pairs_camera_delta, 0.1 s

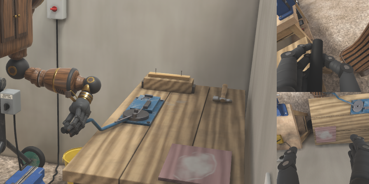R 68 -341 1430, -5 95 30, 23 -28 93, 126, tips 0 -75 145, 23 74 147, 0 74 147, -23 74 147. L -273 151 1700, -34 77 -53, -75 12 65, 5, tips 0 2 141, 23 -33 149, 0 -21 150, -23 1 143. Camera 728, 4 -95 -30

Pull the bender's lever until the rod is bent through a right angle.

R: position x=-1 y=+0 z=-1 | L: position x=-53 y=-17 z=+43 rotation rx=+0.7 ry=+8.2 rz=+2.3 grip=-5 thumb thumb_x=+0 thumb_y=-12 thumb_z=-7 index index_x=+0 index_y=+29 index_z=-8 middle middle_x=+0 middle_y=+23 middle_z=-9 ring ring_x=+0 ring_y=+3 ring_z=-1
